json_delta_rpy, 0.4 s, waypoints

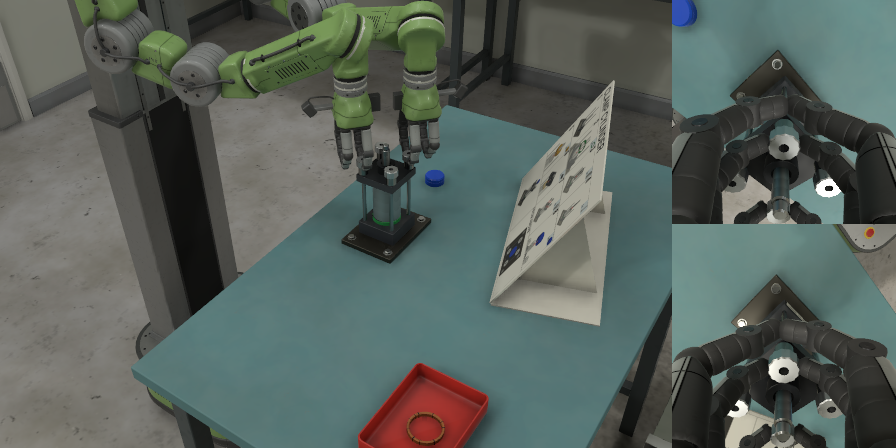R 527 -42 188, 0 0 -100, -73 68 0, 0, tips 18 -7 142, 18 3 141, -18 18 146, -18 -19 146. L 615 48 187, -1 0 -100, 73 -68 0, 0, tips 18 7 142, 18 -4 140, -18 -18 145, -18 18 145. Base. Camera 1224 -984 935, -49 62 -61, 81 59 -5

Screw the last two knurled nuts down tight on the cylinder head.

{"right": {"position": {"x": -6.2, "y": 14.5, "z": 0.9}, "rotation": {"roll": 0.2, "pitch": 0.2, "yaw": -50.7}, "thumb": {"thumb_x": 0.0, "thumb_y": 2.0, "thumb_z": -1.0}, "index": {"index_x": 0.0, "index_y": -3.0, "index_z": -1.0}, "middle": {"middle_x": 0.0, "middle_y": -18.0, "middle_z": -8.0}, "ring": {"ring_x": 0.0, "ring_y": 19.0, "ring_z": -8.0}}, "left": {"position": {"x": 4.6, "y": -14.7, "z": 0.9}, "rotation": {"roll": 0.0, "pitch": 0.0, "yaw": -51.2}, "thumb": {"thumb_x": 0.0, "thumb_y": -2.0, "thumb_z": -1.0}, "index": {"index_x": 0.0, "index_y": 3.0, "index_z": -1.0}, "middle": {"middle_x": 0.0, "middle_y": 17.9, "middle_z": -7.0}, "ring": {"ring_x": 0.0, "ring_y": -19.1, "ring_z": -7.0}}, "base": {"forward": -0.1, "left": 0.0, "turn_left": 0.0}}
